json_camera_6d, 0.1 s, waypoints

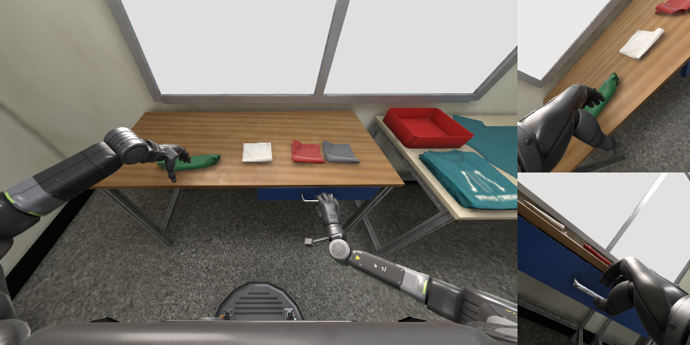R 256 135 747, -1 -12 99, 0 -99 -12, 29, tips 15 25 125, 21 69 125, 4 68 125, -13 69 122, -28 71 110. L -290 -12 640, 0 65 76, -21 74 -64, 83, tips 15 2 125, 21 -96 126, 4 -95 125, -12 -96 122, -28 -97 106. Base. Head 0 49. Camera 1446, 0 -66 -76
{"right": {"position": [0.256, 0.135, 0.747], "rotation": [-1.000, 0.000, -0.006, 0.001, -0.992, -0.123], "gripper": 0.029, "thumb": [0.015, 0.025, 0.125], "index": [0.021, 0.069, 0.125], "middle": [0.004, 0.068, 0.125], "ring": [-0.013, 0.069, 0.122], "little": [-0.028, 0.071, 0.110]}, "left": {"position": [-0.290, -0.012, 0.640], "rotation": [0.977, 0.160, -0.139, -0.212, 0.739, -0.640], "gripper": 0.083, "thumb": [0.015, 0.002, 0.125], "index": [0.021, -0.096, 0.126], "middle": [0.004, -0.095, 0.125], "ring": [-0.012, -0.096, 0.122], "little": [-0.028, -0.097, 0.106]}, "base": [0.000, 0.000, 0.000], "head": [-0.001, 0.849]}

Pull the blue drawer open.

{"right": {"position": [0.256, 0.135, 0.748], "rotation": [-1.000, -0.001, -0.006, 0.002, -0.994, -0.107], "gripper": 0.029, "thumb": [0.015, 0.024, 0.125], "index": [0.021, 0.069, 0.125], "middle": [0.004, 0.068, 0.125], "ring": [-0.013, 0.069, 0.122], "little": [-0.028, 0.071, 0.110]}, "left": {"position": [-0.289, -0.012, 0.640], "rotation": [0.976, 0.163, -0.144, -0.217, 0.737, -0.640], "gripper": 0.083, "thumb": [0.015, 0.002, 0.125], "index": [0.021, -0.096, 0.126], "middle": [0.004, -0.096, 0.125], "ring": [-0.012, -0.097, 0.122], "little": [-0.028, -0.097, 0.106]}, "base": [0.000, 0.000, 0.000], "head": [-0.001, 0.848]}
